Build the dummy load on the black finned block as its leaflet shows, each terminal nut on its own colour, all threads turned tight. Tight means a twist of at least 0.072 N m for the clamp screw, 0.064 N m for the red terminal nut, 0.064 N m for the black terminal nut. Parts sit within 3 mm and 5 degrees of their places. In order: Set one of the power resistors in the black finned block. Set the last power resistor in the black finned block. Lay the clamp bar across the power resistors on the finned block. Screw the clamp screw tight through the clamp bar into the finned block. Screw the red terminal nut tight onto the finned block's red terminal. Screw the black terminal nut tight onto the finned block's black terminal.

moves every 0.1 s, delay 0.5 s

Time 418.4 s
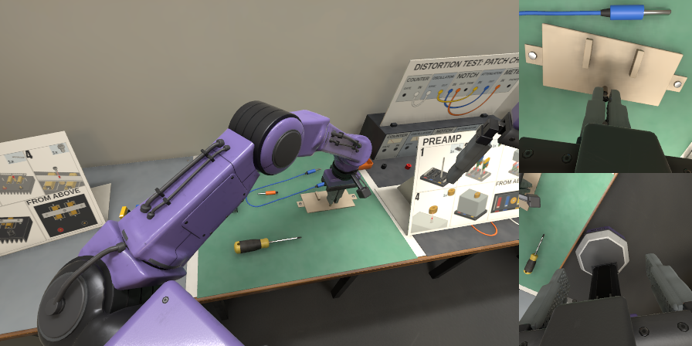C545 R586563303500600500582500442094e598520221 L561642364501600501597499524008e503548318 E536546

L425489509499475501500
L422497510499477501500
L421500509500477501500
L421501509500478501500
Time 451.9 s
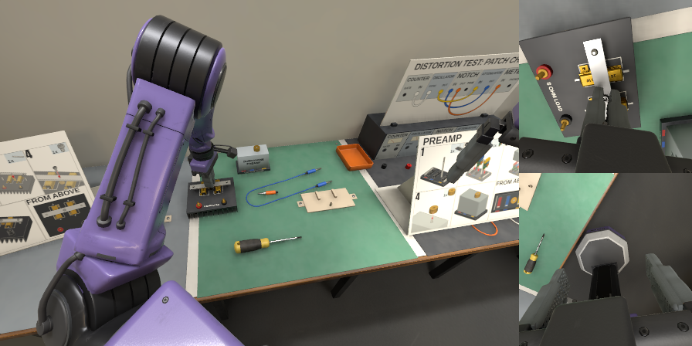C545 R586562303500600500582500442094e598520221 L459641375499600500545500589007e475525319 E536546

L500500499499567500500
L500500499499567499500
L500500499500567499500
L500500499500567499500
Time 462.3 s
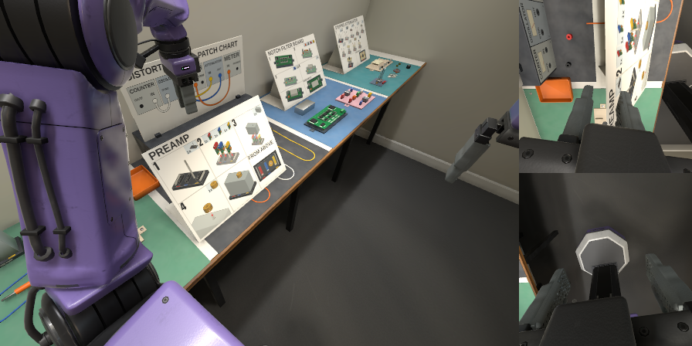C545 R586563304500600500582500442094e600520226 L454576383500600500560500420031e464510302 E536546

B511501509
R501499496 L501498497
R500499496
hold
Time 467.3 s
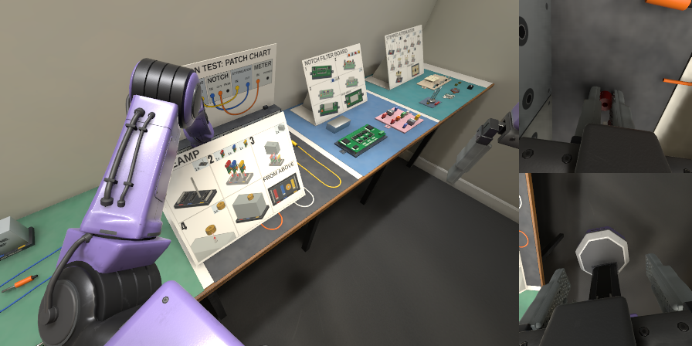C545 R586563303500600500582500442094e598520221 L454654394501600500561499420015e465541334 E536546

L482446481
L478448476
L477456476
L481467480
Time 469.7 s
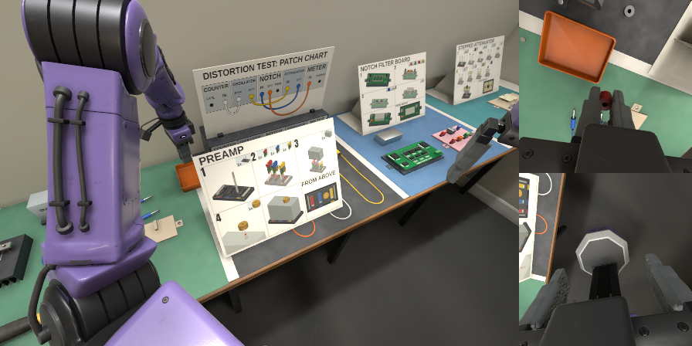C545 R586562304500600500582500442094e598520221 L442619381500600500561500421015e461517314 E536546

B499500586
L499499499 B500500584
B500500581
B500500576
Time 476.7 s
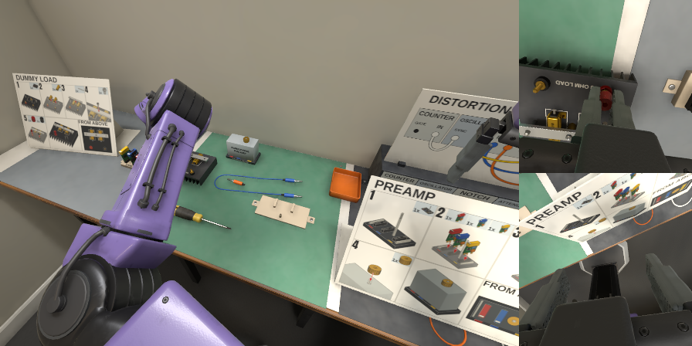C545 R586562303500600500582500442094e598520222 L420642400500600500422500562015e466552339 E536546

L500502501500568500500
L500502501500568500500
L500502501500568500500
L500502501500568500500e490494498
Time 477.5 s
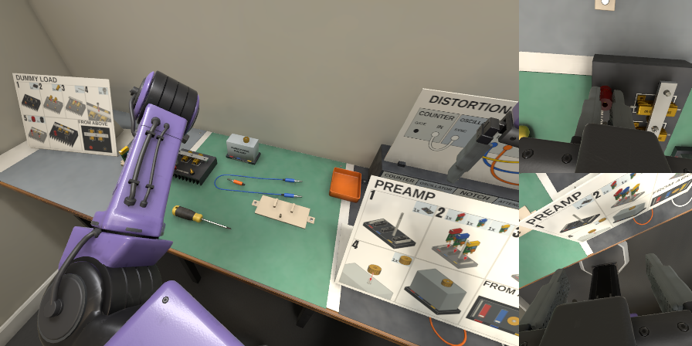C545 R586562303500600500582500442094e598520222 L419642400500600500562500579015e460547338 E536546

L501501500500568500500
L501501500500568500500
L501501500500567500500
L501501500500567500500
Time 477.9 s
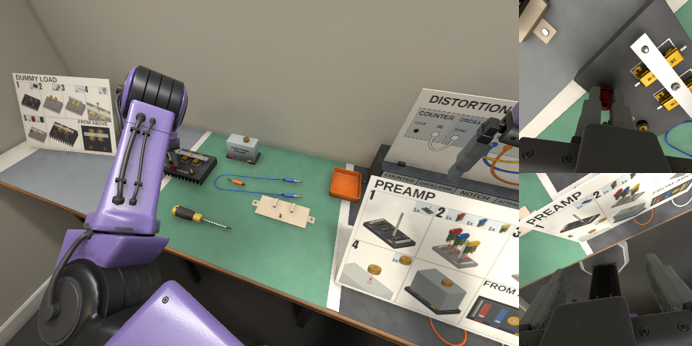C545 R586562303500600500582500442094e598520222 L420642400500600500600500506015e455545337 E536546

L501501500500567500500e483496496
L501501500500567500500
L501501500500568500500
L501501500500568500500
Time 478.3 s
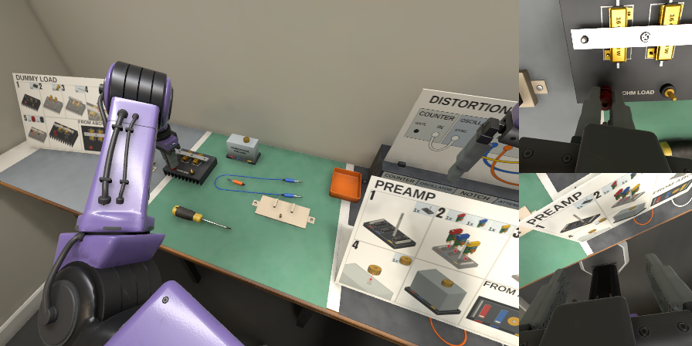C545 R586562303500600500582500442094e598520221 L420643400500600500571500430015e450543336 E536546

L500501500500568500500e480499496
L500501499500567500500
L500501499500567500500
L500501499499567500500
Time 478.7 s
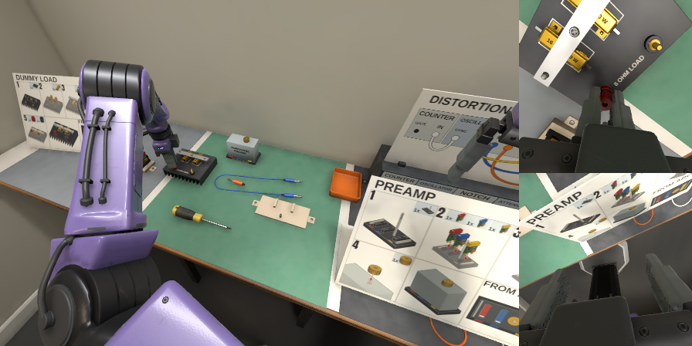C545 R586562303500600500582500442094e598520222 L420642400500600500497500400015e444541334 E536546

L500501499499565500500e460509490
L500501500499555500500e456513487
L500501500500541499500e460515489
L500501500500523499500
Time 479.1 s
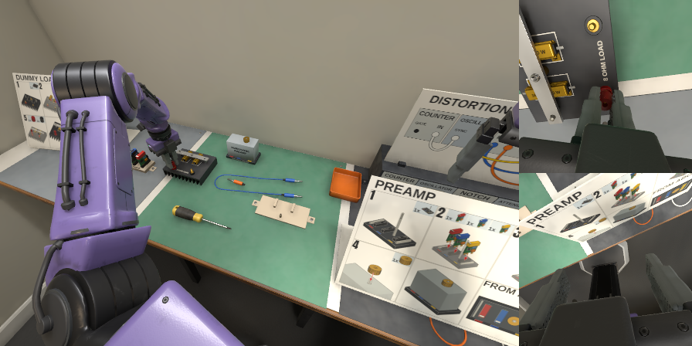C545 R586562303500600500582500442094e598520221 L420643399500600500423500436015e436540332 E536546

hold
hold
hold
hold
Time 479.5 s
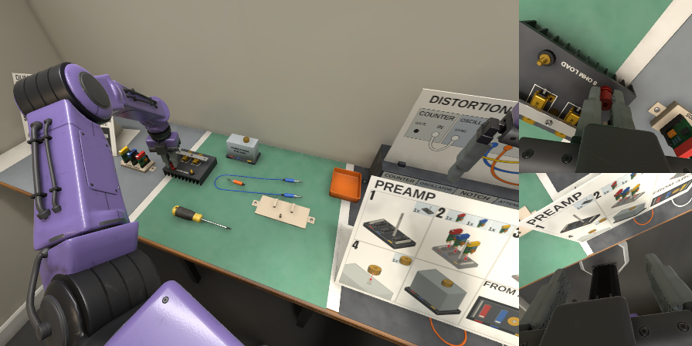C545 R586562303500600500582500442094e599520221 L420643399499600500401499511015e423544328 E536546

L500501500500499500512
hold
hold
L501499500500500500500
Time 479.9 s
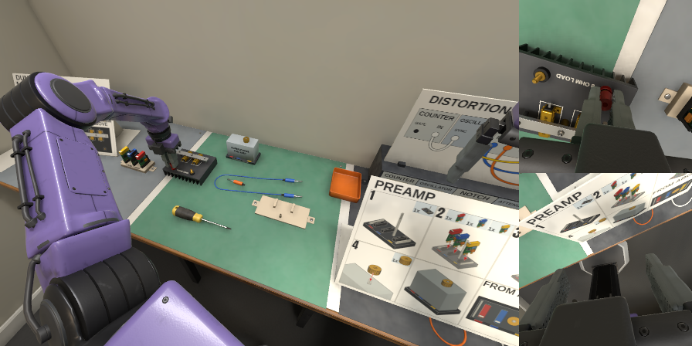C545 R586562303500600500582500442094e598520221 L420643399500600500402500520015e421545327 E536546

L501499500500499500500
L500499500500490500500
L500500500500478500500
L500500500500460500500
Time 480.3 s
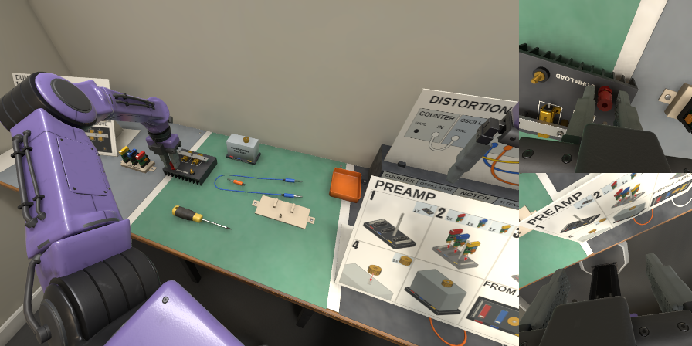C545 R586562303500600500582500442094e598520221 L420643399500600500402500519027e421545327 E536546

L500500499500445500500
L500499500500436500500
L500499500500433500500
L500499500500433500500
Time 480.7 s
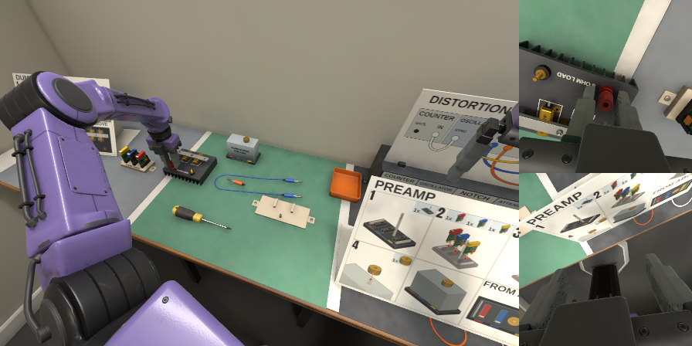C545 R586562303500600500582500442094e598520221 L420643399500600500400500508027e422544328 E536546

L500500500500433500500
L500500500500433500500
L500500500500433500500
L500500500500433500500
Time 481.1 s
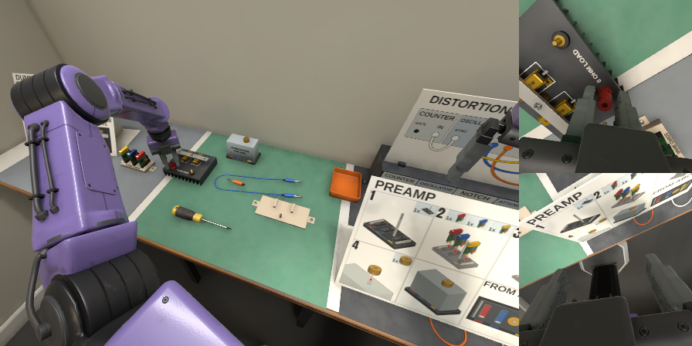C545 R586562303500600500582500442094e598520221 L420643399500600500427500432027e429542330 E536546

L500500500500433500500
L500500500500432500500
L500499500500432500500
L500499500500433500500
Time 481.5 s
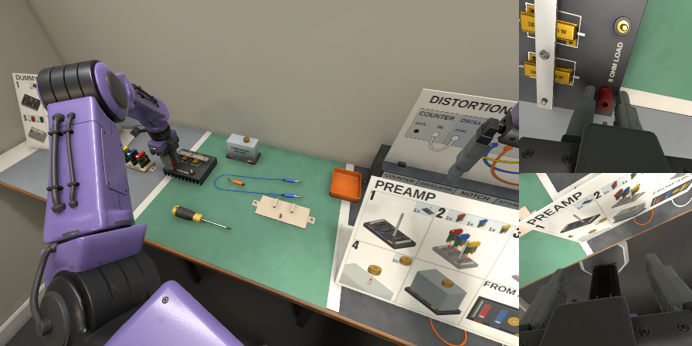C545 R586562303500600500582500442094e598520221 L420643399500600500491500400027e437541332 E536546

L500500500500433500500e522505505
L500500500500433500500
L500500499500433500500
L500499500500433500500
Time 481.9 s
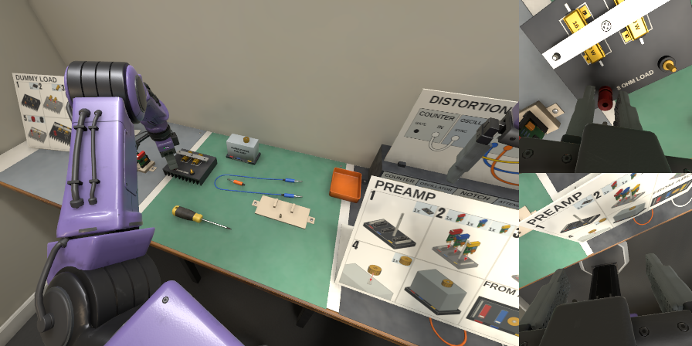C545 R586562303500600500582500442094e598520221 L420643399500600500568500427027e444541334 E536546

L500500499500433500500
L500499500500433500500e516508504
L500500500500433500500
L500499500500433500500
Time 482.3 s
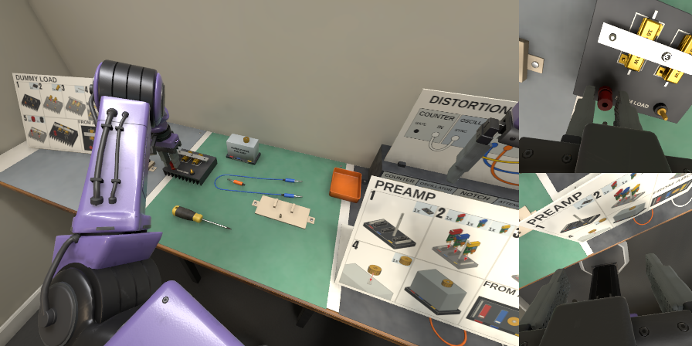C545 R586562303500600500582500442094e598520221 L420643400500600501600500501027e451543336 E536546

L500500500500433500500
L500500500500433500500e512508502
L500500500500432500500
L500500500501432500500
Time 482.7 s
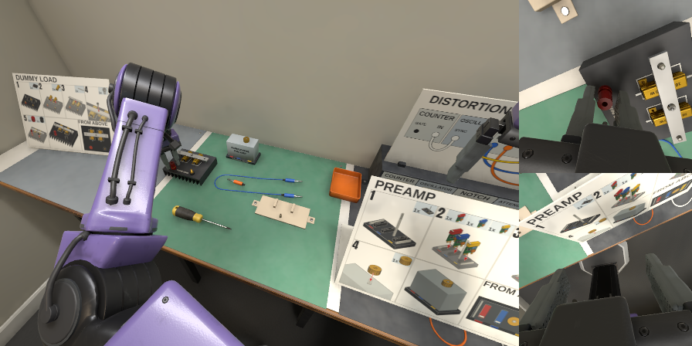C545 R586562303500600500582500442094e598520221 L420643399500600500567500574027e457545337 E536546

L500499500501433500500
L500499499500433500500e509507501
L500499499500433500500
L500500500500432500500
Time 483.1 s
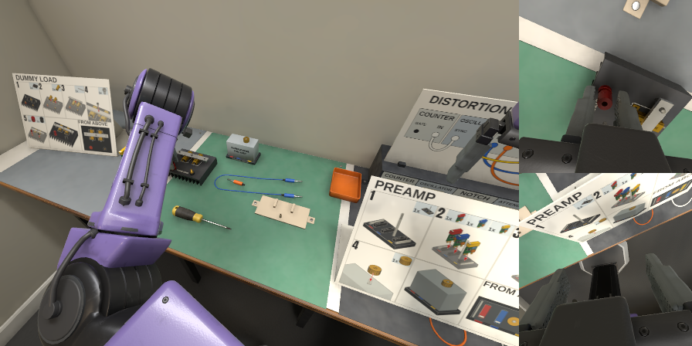C545 R586562303500600500582500442094e598520221 L420643399500600500479500598027e461548338 E536546

L500500500500435500500
L500500500500445500500e505505501
L500500500500460500500
L500500500500477500500
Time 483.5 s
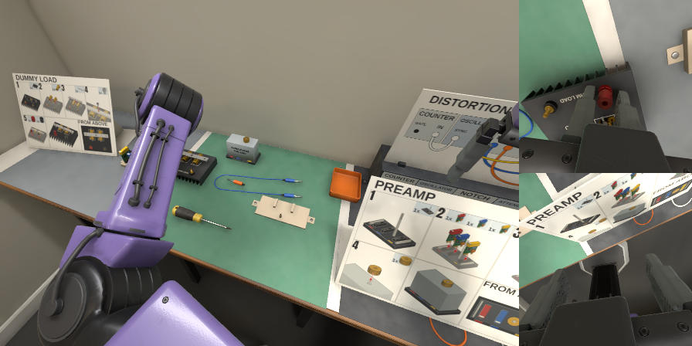C545 R586562303500600500582500442094e598520221 L420642399500600500414500550027e464550339 E536546

hold
hold
hold
L500500500500500500485
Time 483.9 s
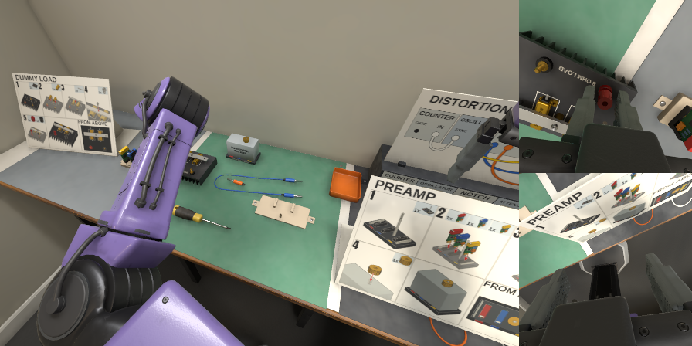C545 R586562303500600500582500442094e598520221 L420642399500600500400500493027e466552339 E536546

hold
hold
hold
L500500500500502500500
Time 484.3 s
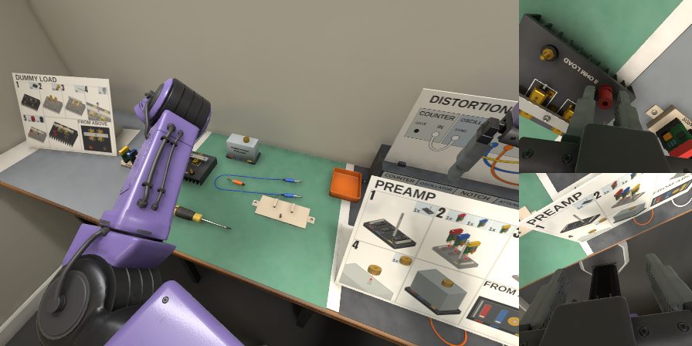C545 R586562303500600500582500442094e598520221 L420642399500600500401500484024e466552339 E536546

L500500500500511500500
L500500500500523500500
L500500500500540500500e499498499
L501500500500554500500
L501500500500564500500
L501500500500567500500e495494499
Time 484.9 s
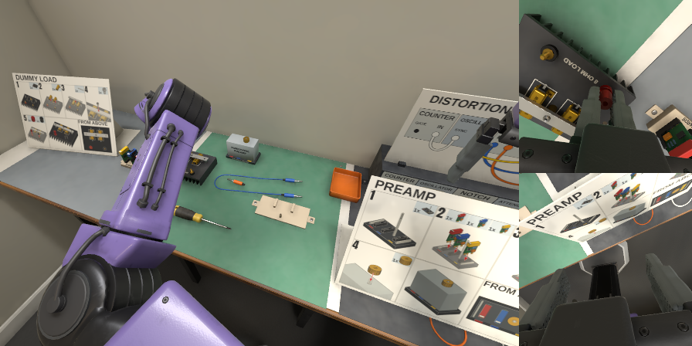C545 R586562303500600500582500442094e598520221 L420642399500600500401500486016e466552339 E536546

L501500500500567500500
L501500500500567500500
L501500500500567500500e491493498
L501500500500568499500
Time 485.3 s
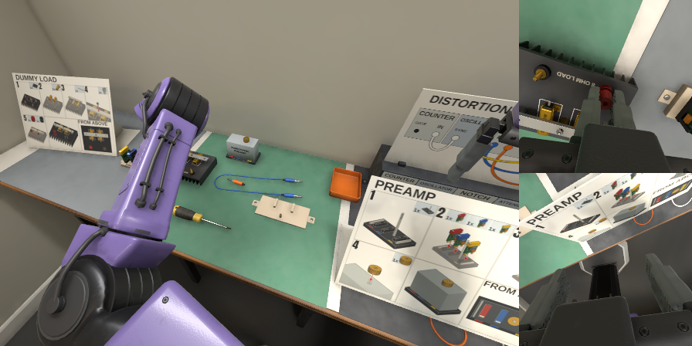C545 R586562303500600500582500442094e598520221 L420642399500600500407500536016e464551339 E536546

L501500500500568499500e490494498
L501500500500568499500
L501500500500567500500
L501500500500567500500
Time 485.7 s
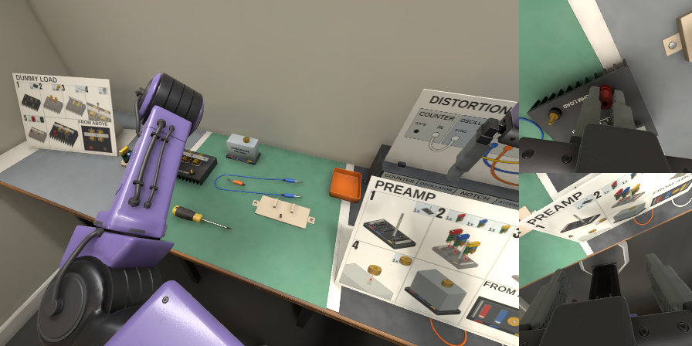C545 R586562303500600500582500442094e598520221 L420643399499600500474500596016e462548338 E536546

L501500500500567500500e487493498
L501500500500568499500
L501500500499568500500
L501500500499568500500
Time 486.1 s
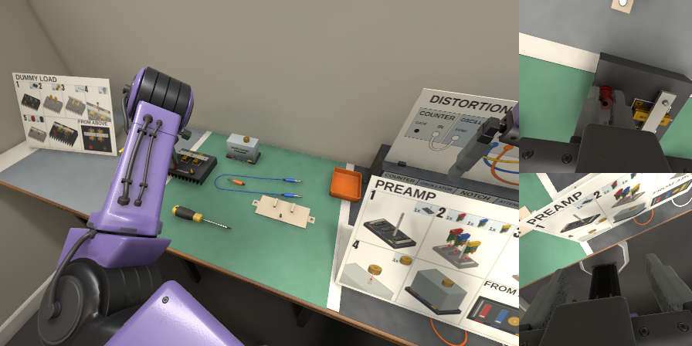C545 R586562303500600500582500442094e598520221 L420642399500600500545500589016e458546337 E536546

L501500500500567500500e484495496
L501500500500567499500
L501500500500567499500
L501500500500568499500
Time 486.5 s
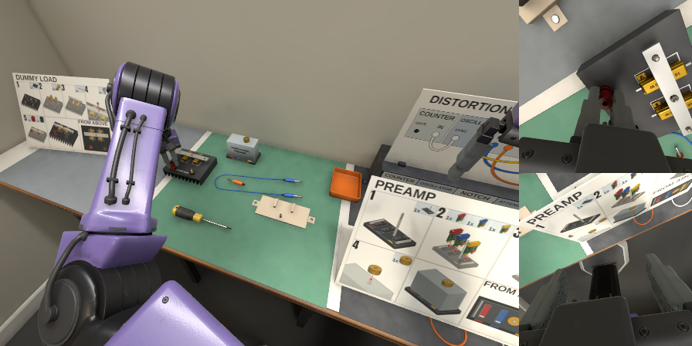C545 R586562303500600500582500442094e598520221 L420643399500600501596500527016e453543336 E536546

L501500500500568500500
L501500500500567500500e480498496
L501500500500567500500
L501500500500567499500
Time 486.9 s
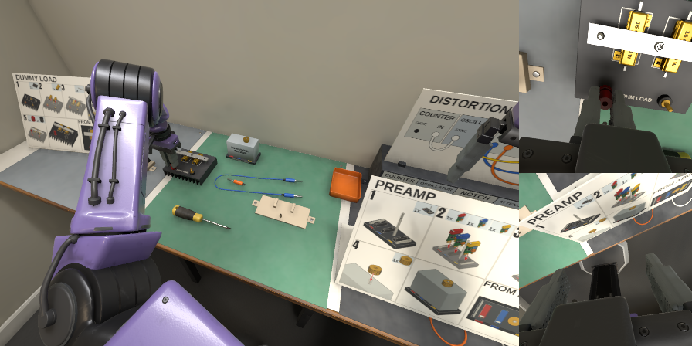C545 R586562303500600500582500442094e598520221 L420642399500600500585500447016e447541335 E536546

L501500500500568499500
L501500500500567499500
L501500500500567500500
L501500500500567500500e479505494
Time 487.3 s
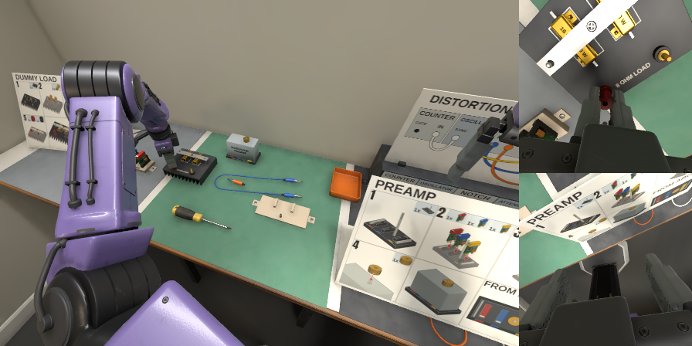C545 R586562303500600500582500442094e598520221 L420643399500600500507500400016e440540333 E536546

L501500500500568500500
L501500500500565500500
L501500500500554500500
L500500500499540500500e478511494
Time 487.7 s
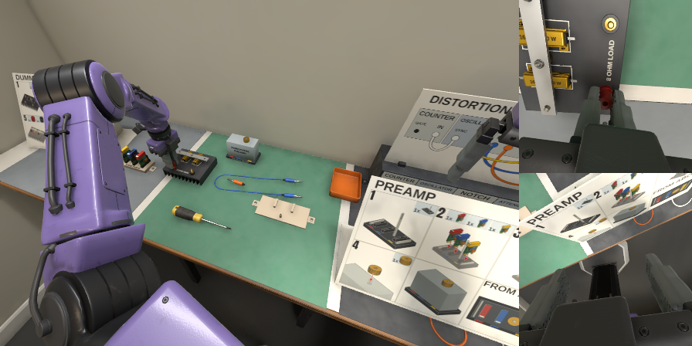C545 R586562303500600500582500442094e599520221 L420643399500600500438500421016e431541330 E536546

L500500500499523500500
hold
hold
hold
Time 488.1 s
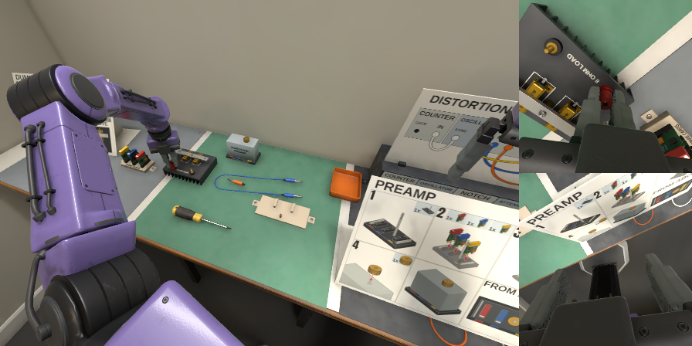C545 R586562303500600500582500442094e598520221 L420643399499600500400499499016e423544328 E536546

L501500500500500499511
hold
hold
hold
